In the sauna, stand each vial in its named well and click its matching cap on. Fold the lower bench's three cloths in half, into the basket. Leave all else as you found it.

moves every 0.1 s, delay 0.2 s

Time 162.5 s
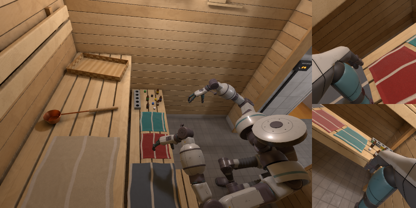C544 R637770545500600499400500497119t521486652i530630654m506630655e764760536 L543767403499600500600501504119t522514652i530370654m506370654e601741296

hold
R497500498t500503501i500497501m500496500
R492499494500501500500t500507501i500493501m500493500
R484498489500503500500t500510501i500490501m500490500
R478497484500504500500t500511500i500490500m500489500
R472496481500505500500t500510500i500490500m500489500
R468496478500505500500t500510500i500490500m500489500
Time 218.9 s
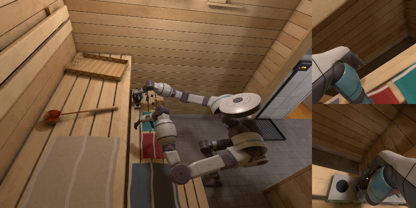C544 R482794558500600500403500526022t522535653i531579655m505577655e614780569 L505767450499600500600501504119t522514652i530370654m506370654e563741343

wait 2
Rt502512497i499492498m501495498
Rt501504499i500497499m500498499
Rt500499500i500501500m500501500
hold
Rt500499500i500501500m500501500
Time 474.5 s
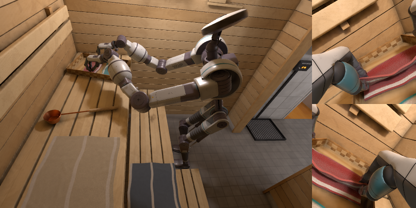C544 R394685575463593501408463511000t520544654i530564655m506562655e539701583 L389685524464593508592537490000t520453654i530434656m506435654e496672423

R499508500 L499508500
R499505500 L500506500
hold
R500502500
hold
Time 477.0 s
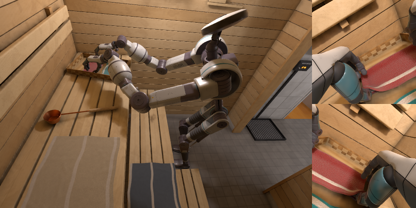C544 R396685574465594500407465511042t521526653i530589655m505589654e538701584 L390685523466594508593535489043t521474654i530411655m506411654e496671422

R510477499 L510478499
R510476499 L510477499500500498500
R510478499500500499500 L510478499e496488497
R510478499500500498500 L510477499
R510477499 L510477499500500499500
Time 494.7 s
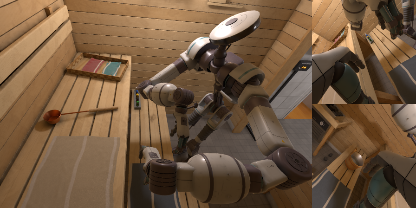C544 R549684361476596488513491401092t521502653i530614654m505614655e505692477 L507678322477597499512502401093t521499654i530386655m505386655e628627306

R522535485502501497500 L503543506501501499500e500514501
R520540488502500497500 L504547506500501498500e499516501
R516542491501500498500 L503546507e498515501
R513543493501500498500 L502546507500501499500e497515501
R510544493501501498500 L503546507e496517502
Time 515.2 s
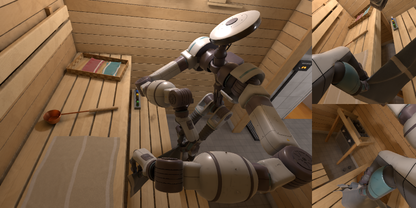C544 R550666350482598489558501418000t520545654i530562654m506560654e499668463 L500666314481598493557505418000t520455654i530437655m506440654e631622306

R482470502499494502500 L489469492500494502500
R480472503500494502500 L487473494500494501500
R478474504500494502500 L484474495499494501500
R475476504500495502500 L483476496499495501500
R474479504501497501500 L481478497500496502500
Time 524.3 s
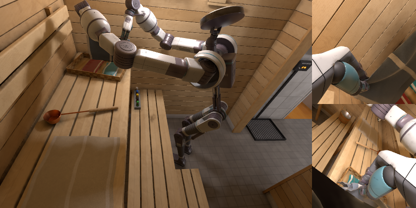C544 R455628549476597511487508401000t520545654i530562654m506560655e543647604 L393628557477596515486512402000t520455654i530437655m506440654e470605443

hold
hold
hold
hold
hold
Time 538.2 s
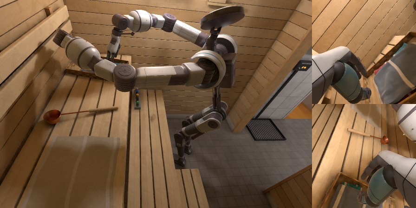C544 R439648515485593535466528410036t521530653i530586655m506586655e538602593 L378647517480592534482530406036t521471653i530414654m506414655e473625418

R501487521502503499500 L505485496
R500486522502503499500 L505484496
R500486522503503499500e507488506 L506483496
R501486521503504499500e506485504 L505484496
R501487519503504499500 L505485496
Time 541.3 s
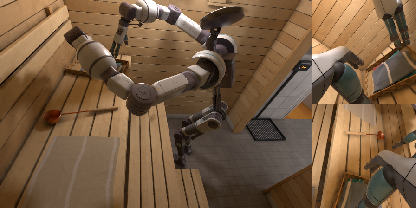C544 R453632514493591540453533418119t521487652i530629654m506630655e543588596 L404629481472592529503531405119t521514652i530370654m505370655e499622372

R508499487499501500500e500496496 L514499480500497500500
R506499491 L510499486500497500500
R503499495 L506500491
R501498499
L500500499
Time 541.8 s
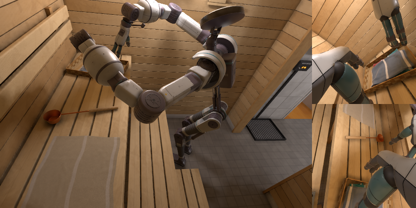C544 R457631508493592540451532419119t521487652i530629654m506630654e544585594 L410628471471592527510531405119t521514652i530370654m505370655e507622365

hold
hold
R500500499
L500500500
hold
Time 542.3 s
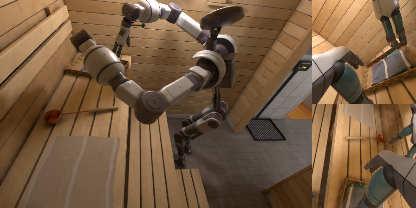C544 R457631508493592539451532419119t521487652i530629654m506630654e544585594 L410628470471592527510531405119t521514652i530370654m505370655e507622365

hold
hold
hold
hold
hold
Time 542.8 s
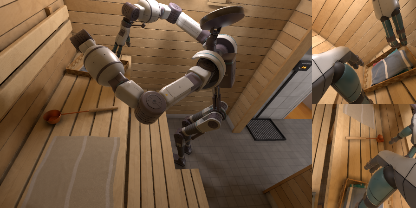C544 R457631508493592540451532419119t521487652i530629654m506630654e544585594 L410628470471592527510531405119t521514652i530370654m505370655e507622365

hold
hold
hold
hold
hold
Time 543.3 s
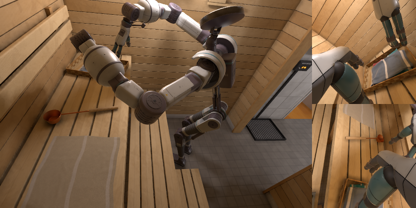C544 R457631508493592540451532419119t521487652i530629654m506630654e544585594 L410628470471592527510531405119t521514652i530370654m505370655e507622365

done
